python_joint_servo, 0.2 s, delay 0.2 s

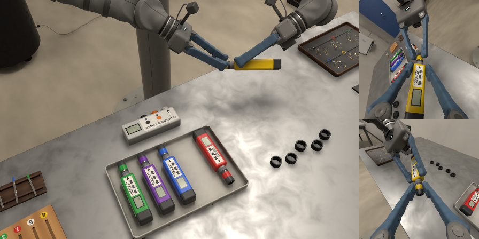R joints 83 18 -109 98 36 -17 -135, 542 181 925, 31 82 -49, 95 -23 21, 20. L joints 55 67 -72 94 -56 54 -149, 549 235 927, 24 -84 -48, -66 22 -72, 33. Camera 1248 -18 1566, -62 7 -78, 11 99 0
right.servo_j([1.452, 0.317, -1.899, 1.705, 0.626, -0.300, -2.362])
right.gripper.move(0.020)
left.servo_j([0.967, 1.165, -1.252, 1.648, -0.982, 0.943, -2.599])
left.gripper.move(0.033)

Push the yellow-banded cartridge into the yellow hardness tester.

right.servo_j([1.427, 0.359, -1.878, 1.741, 0.593, -0.300, -2.363])
right.gripper.move(0.000)
left.servo_j([0.965, 1.149, -1.255, 1.656, -0.978, 0.942, -2.595])
left.gripper.move(0.024)
